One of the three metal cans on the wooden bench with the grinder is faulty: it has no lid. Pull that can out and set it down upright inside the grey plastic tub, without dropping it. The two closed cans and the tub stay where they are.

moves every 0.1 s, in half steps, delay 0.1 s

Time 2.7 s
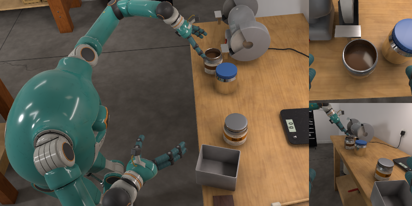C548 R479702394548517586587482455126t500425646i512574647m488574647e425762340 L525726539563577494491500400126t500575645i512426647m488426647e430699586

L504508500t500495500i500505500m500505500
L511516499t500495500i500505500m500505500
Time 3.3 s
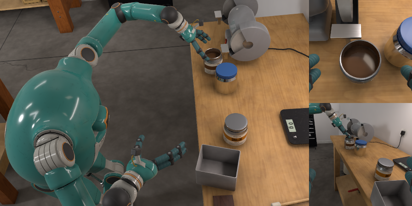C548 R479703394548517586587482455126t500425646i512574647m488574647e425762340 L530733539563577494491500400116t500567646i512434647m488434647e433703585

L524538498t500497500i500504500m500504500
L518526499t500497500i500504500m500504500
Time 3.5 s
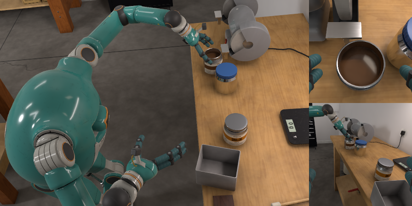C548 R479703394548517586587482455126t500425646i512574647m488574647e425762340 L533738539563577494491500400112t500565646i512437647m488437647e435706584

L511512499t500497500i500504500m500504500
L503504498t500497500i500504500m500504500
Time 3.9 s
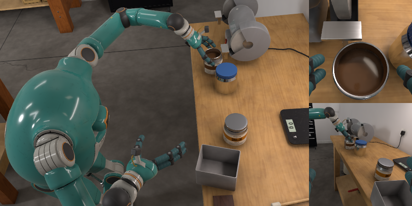C548 R479702394548517586587482455126t500425646i512574647m488574647e425762340 L535740538563577494491500400103t500561646i512442647m488442647e437709583

Lt500497500i500504500m500504500
Lt500497500i500504500m500504500
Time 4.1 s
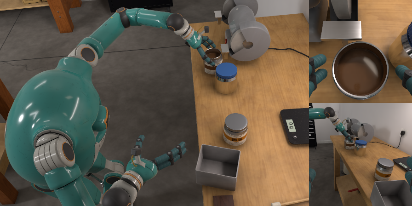C548 R479702394548517586587482455126t500425646i512574647m488574647e425762340 L535740538563577494491500400099t500559646i512444647m488444647e437709583

Lt500497500i500504500m500504500
Lt500497500i500504500m500504500
Lt500496500i500504500m500504500
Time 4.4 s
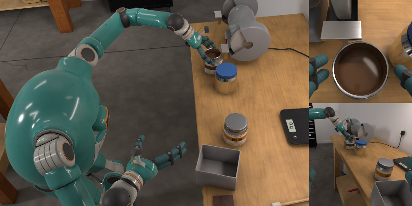C548 R479703394548517586587482455126t500425646i512574647m488574647e425762340 L535740538563577494491500400093t500557646i512447647m488447647e437709583

Lt500496500i500504500m500504500
Lt500496500i500505500m500505500
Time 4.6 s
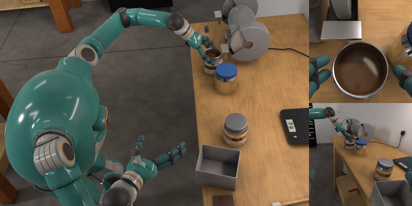C548 R479703394548517586587482455126t500425646i512574647m488574647e425762340 L535740538563577494491500400089t500555646i512449647m488449647e437709583

Lt500496500i500505500m500505500
Lt500496500i500505500m500505500
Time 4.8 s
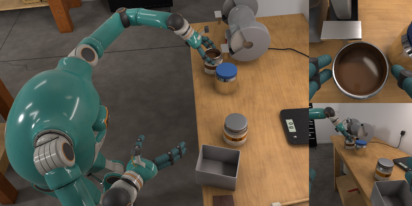C548 R479703394548517586587482455126t500425646i512574647m488574647e425762340 L535740538563577494491500400084t500553646i512452647m488452647e437709583

Lt500497500i500505500m500505500
L500500500t500497500i500505500m500499500
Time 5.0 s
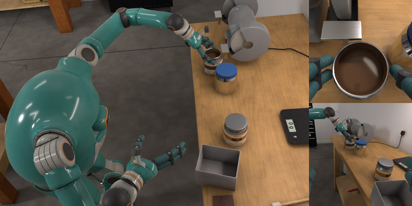C548 R479703394548517586587482455126t500425646i512574647m488574647e425762340 L535740538563577494491500400079t500550646i512455647m488454647e437709583

Lt500496500i500505500m500499500
Lt500496500i500501500
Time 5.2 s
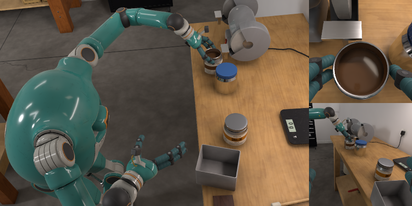C548 R479703394548517586587482455126t500425646i512574647m488574647e425762340 L535740538563577494491500400076t500549646i512457647m488454647e437709583

Lt500496500i500499500
Lt500497500
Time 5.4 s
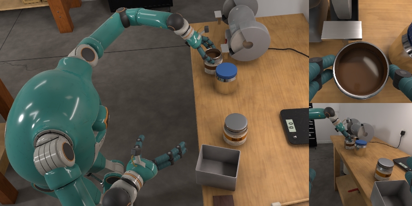C548 R479703394548517586587482455126t500425646i512574647m488574647e425762340 L535740538563577494491500400074t500546646i512458647m488453647e437709583

Lt500501500
Lt500490499i500510499m500509500
Lt500476496i500520497m500520498
Lt500464490i500529494m500529495
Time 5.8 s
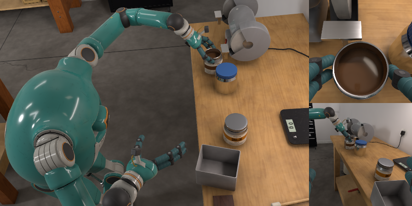C548 R479703394548517586587482455126t500425646i512574647m488574647e425762340 L535740538563577494491500400072t500544646i512458647m488454647e437709583

hold
Lt500463489i500530493m500530494
Lm500530495
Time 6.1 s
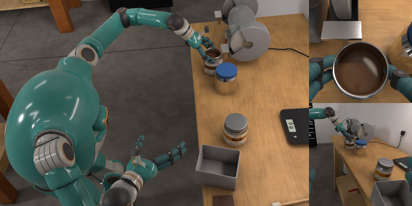C548 R479703394548517586587482455126t500425646i512574647m488574647e425762340 L535740538563577494491500400067t500542645i512459646m488456646e437709583

Lt500464490
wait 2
L496492500
L489480501
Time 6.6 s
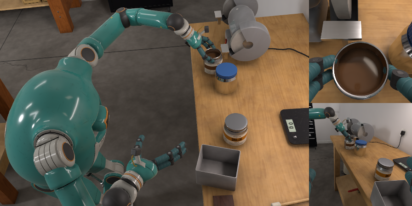C548 R479703394548517586587482455126t500425646i512574647m488574647e425762340 L535740538563577494491500400067t500542645i512459646m488456646e437709583

L482462501
L473444501
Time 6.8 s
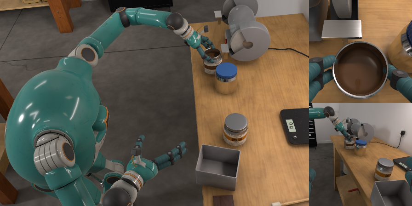C548 R479703394548517586587482455126t500425646i512574647m488574647e425762340 L534739538563578494491500400067t500542645i512459646m488457647e436708584

L462426498500504500500
L455414493500508500500
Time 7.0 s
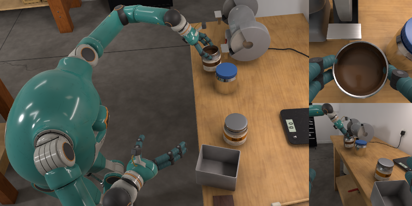C548 R479702394548517586587482455126t500425646i512574647m488574647e425762340 L531734539563577494491500400067t500542645i512459646m488457647e434705585

L457412476500514500500
L459418456500520500500
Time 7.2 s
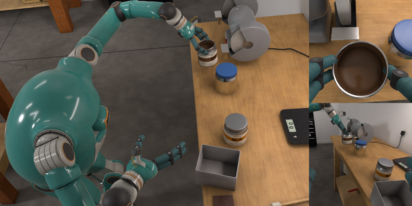C548 R479702394548517586587482455126t500425646i512574647m488574647e425762340 L526725538563577492488500401067t500542645i512459646m488457647e432700586

L469434432500524500500
L478450416500526500500
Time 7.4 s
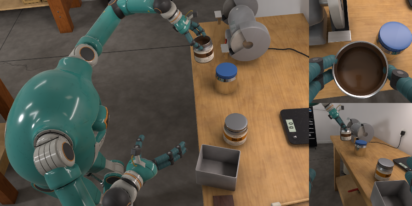C548 R479702394548517586587482455126t500425646i512574647m488574647e425762340 L522716533562577488481500402067t500542645i512459646m488457647e432697585

L488466404500528500500
L494478400500530500500
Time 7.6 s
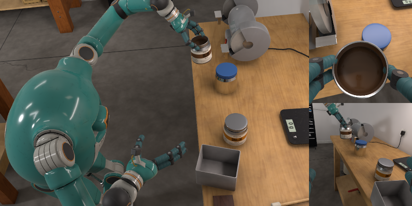C548 R479703394548517586587482455126t500425646i512574647m488574647e425762340 L519710524561577482472500404067t500542645i512459646m488457647e437698583

L501488399500532500500
L503494400497534499500
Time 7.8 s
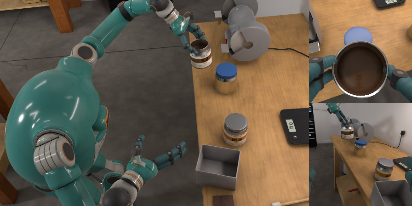C548 R479703394548517586587482455126t500425646i512574647m488574647e425762340 L519708513558577476461500408067t500542645i512459646m488457647e444699579

L505496399497534499500
L505496399500536500500
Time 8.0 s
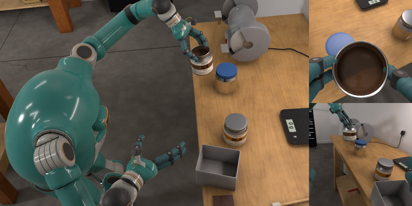C548 R479703394548517586587482455126t500425646i512574647m488574647e425762340 L519708502555577468450500414067t500542645i512459646m488457647e451701574

L506498400500536500500
L504498401499534498500
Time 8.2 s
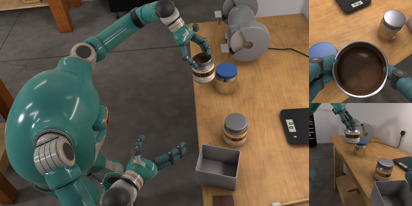C548 R479703394548517586587482455126t500425646i512574647m488574647e425762340 L519707491550578461439500421067t500542645i512459646m488457647e458702567

L505498403499534498500
L505496403499536498500
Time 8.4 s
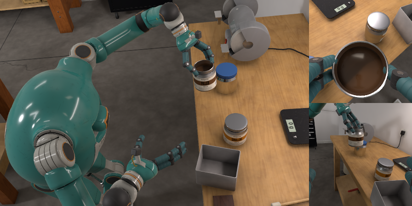C548 R479703394548517586587482455126t500425646i512574647m488574647e425762340 L520708480544578455429500430067t500542645i512459646m488457647e463703561

L505498403497536499500
L506496400497534499500
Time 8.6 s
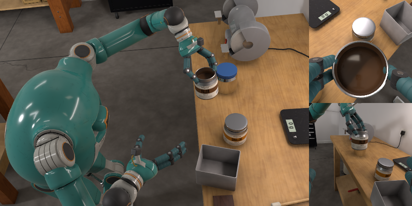C548 R479703394548517586587482455126t500425646i512574647m488574647e425762340 L520708469538578450420500440067t500542645i512459646m488457647e469704553

L506498400500534500500
L507496398500534500500
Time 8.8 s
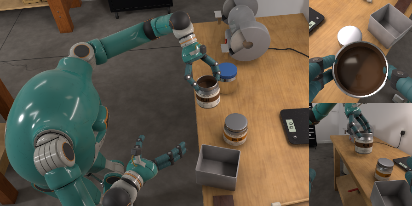C548 R479703394548517586587482455126t500425646i512574647m488574647e425762340 L521708458531577445413500451067t500542645i512459646m488457647e473704545

L506498396499534498500
L506496396499532498500
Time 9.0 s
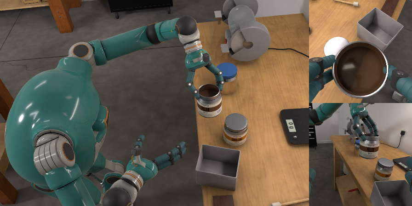C548 R479703394548517586587482455126t500425646i512574647m488574647e425762340 L522708447523578441407499463067t500542645i512459646m488457647e477703535

L505498399499530498500
L507496398497528499500
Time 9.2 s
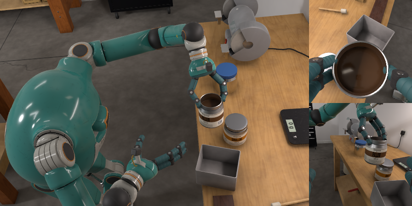C548 R479703394548517586587482455126t500425646i512574647m488574647e425762340 L522708435516578439403500475067t500542645i512459646m488457647e479702525

L507500398497524499500
L504500401499522498500
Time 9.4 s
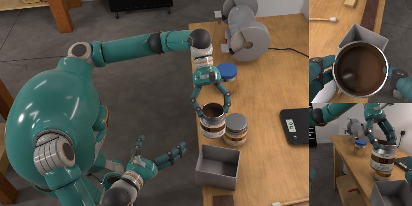C548 R479703394548517586587482455126t500425646i512574647m488574647e425762340 L523708424509577437401500486067t500542645i512459646m488457647e480700514

L504504413499516498500
L504508429499512498500
